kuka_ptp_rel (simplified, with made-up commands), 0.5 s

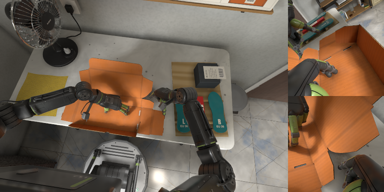R joints 19 44 -30 93 70 -67 -17, 420 -231 41, -29 10 -95, 73 66 -16, 72, tips 15 -12 123, 15 106 124, 6 43 75, -10 40 66, -22 39 60. L joints 38 25 -70 92 70 -53 -31, 357 -24 16, -12 -5 -99, -11 99 -4, 95, tips 12 10 123, 24 -99 125, 6 -101 124, -10 -41 63, -22 -39 57. Torso joints 454. Base. Camera 173 -187 809, 35 4 -94, 14 -99 1

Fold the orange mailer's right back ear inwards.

R: PTP_REL {A1 -9.75, A2 6.29, A3 2.29, A4 14.11, A5 -1.84, A6 2.95, A7 7.57}
R: GRIP(71.9)
L: PTP_REL {A1 0.00, A2 0.00, A3 0.02, A4 -0.07, A5 0.08, A6 0.00, A7 -0.10}
L: GRIP(80.2)
